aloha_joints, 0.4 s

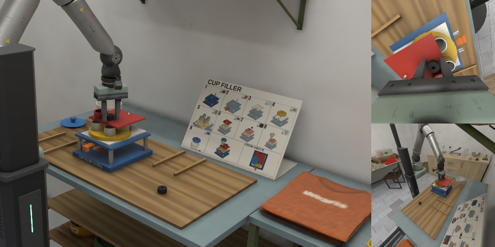R joints 90 28 -10 117 8 37 -84, -28 -443 972, 0 1 -100, 37 93 1, 36. Torso joints 594. Base. Camera -1266 688 1590, 58 -73 -35, -77 -64 5
[1.572, 0.482, -0.178, 2.038, 0.132, 0.640, -1.458, 0.32, 0.594, 0.000, 0.000, 0.000]

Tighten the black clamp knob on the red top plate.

[1.755, 0.482, 0.047, 2.028, -0.046, 0.634, -2.197, 0.32, 0.594, 0.000, 0.000, 0.000]
